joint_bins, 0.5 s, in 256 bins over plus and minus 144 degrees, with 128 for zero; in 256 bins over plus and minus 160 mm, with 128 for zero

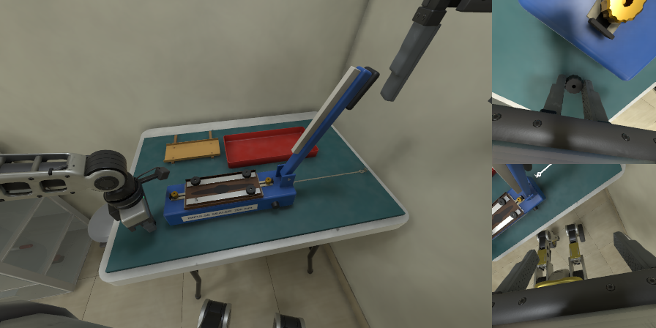R joints 143 44 -110 105 -50 98 -122, 358 -184 397, 0 0 -100, 0 -100 0, 110. L joints 73 77 -103 127 68 -69 6, 299 303 29, 0 0 -100, -75 -66 0, 25. Torso joints 362. Base. Head 9 47. Camera 119 13 495, 67 11 -73, 16 -99 0

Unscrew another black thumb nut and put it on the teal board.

128 128 128 128 128 128 128 255 129 129 129 129 129 127 128 87 128 128 128 128 128 128
